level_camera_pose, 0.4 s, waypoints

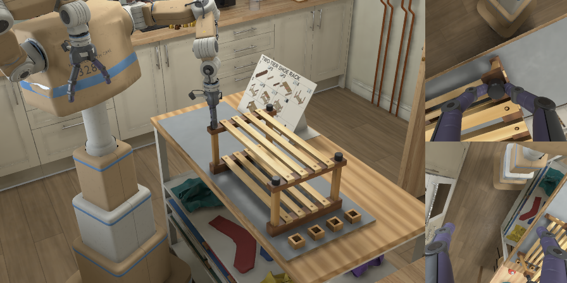R -412 635 1359, 0 100 0, 61 0 80, 126, tips 0 -74 146, 0 74 147. L -41 922 1611, 0 100 0, -11 0 99, 20, tips 0 19 145, 0 -18 145. Base. Camera 1161, -3 53 85, 100 5 0
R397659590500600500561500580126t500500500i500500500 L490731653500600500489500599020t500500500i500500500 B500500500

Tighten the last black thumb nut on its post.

L490730653500600500570500571006t500479491i500531485
